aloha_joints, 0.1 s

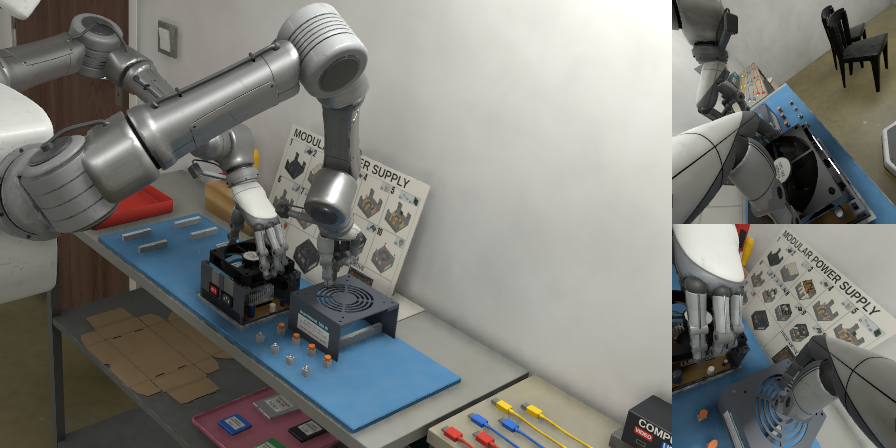R joints 117 44 -142 99 -131 7 -90, 645 -174 131, 0 0 -100, 87 49 0, 5, tips 16 35 134, 17 65 135, 7 47 80, -11 44 71. L joints 87 44 -95 107 102 -33 -18, 579 -7 115, -3 2 -100, 0 100 2, 104, tips 8 18 130, 25 -118 133, 6 -115 133, -11 -115 131. Torso joints 782. Base. Camera -435 -1270 922, 64 65 -41, 74 -67 9
[1.526, 0.763, -1.663, 1.865, 1.774, -0.572, -0.319, 1.00, 0.008, 0.018, 0.130, 0.025, -0.118, 0.133, 0.006, -0.115, 0.133, -0.011, -0.115, 0.131, 2.038, 0.767, -2.482, 1.728, -2.288, 0.118, -1.572, 0.04, 0.016, 0.035, 0.134, 0.017, 0.065, 0.135, 0.007, 0.047, 0.080, -0.011, 0.044, 0.071, 0.782, 0.000, 0.000, 0.000]

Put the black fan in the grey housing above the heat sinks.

[1.522, 0.758, -1.666, 1.861, 1.767, -0.568, -0.316, 0.99, 0.010, -0.002, 0.134, 0.024, -0.111, 0.135, 0.006, -0.113, 0.133, -0.011, -0.111, 0.132, 2.038, 0.767, -2.482, 1.728, -2.288, 0.118, -1.572, 0.05, 0.016, 0.035, 0.134, 0.016, 0.065, 0.135, 0.006, 0.047, 0.080, -0.011, 0.044, 0.070, 0.782, 0.000, 0.000, 0.000]
